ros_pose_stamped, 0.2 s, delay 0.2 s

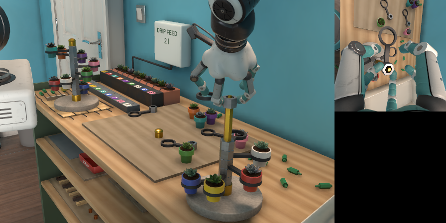R 563 -128 268, 26 51 -82, 87 -50 -4, 64, tips 0 -45 147, 42 -14 147, 26 36 147, -12 29 148, -21 -9 145. Camera 160 -844 504, 33 89 -33, 94 -35 0
pose: {position: {x: 0.5630, y: -0.1285, z: 0.2676}, orientation: {x: -0.829, y: -0.473, z: -0.250, w: 0.164}}
gripper: {position: 0.0645}
thumb: {thumb_x: 0.0000, thumb_y: -0.0446, thumb_z: 0.1465}
index: {index_x: 0.0423, index_y: -0.0138, index_z: 0.1465}
middle: {middle_x: 0.0264, middle_y: 0.0363, middle_z: 0.1466}
ring: {ring_x: -0.0116, ring_y: 0.0289, ring_z: 0.1479}
little: {little_x: -0.0211, little_y: -0.0095, little_z: 0.1455}

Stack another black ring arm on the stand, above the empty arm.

pose: {position: {x: 0.5626, y: -0.1288, z: 0.2111}, orientation: {x: -0.829, y: -0.473, z: -0.250, w: 0.164}}
gripper: {position: 0.0495}
thumb: {thumb_x: 0.0000, thumb_y: -0.0454, thumb_z: 0.1463}
index: {index_x: 0.0429, index_y: -0.0136, index_z: 0.1464}
middle: {middle_x: 0.0265, middle_y: 0.0364, middle_z: 0.1465}
ring: {ring_x: -0.0131, ring_y: 0.0167, ring_z: 0.1451}
little: {little_x: -0.0146, little_y: 0.0027, little_z: 0.1405}
